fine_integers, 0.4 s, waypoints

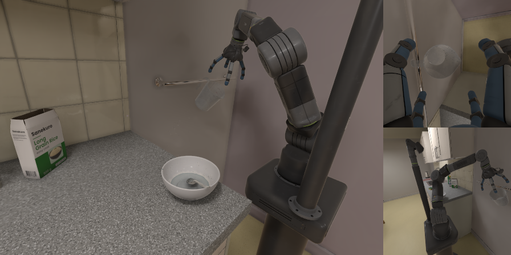R 469 -72 1176, 40 -20 -90, -61 67 -42, 150, tips 0 -83 146, 84 0 147, 0 84 147, -84 0 146. Camera -141 730 1253, 68 -64 -36, -67 -74 6
46934,-7187,117635,-10568,25868,-4920,15010,0,-8348,14640,8354,9,14655,21,8358,14676,-8356,40,14610

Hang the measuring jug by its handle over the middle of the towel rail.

done
